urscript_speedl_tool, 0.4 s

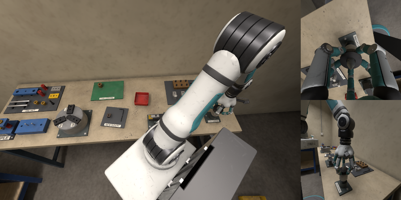R 419 724 430, 0 100 0, -95 -1 -32, 52, tips 0 -34 146, 33 -10 146, 21 27 146, -20 27 146, -32 -10 146. Camera 842, 0 82 57, 100 0 0

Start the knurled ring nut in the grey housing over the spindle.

speedl(in_tool([0.000, 0.000, 0.007, 0.00, 0.00, 0.85]), a=5)
rq_move(195)
set_thumb([0.000, 0.000, 0.000])
set_index([0.000, 0.000, 0.000])
set_middle([0.000, 0.000, 0.000])
set_ring([0.000, 0.000, 0.000])
set_little([0.000, 0.000, 0.000])
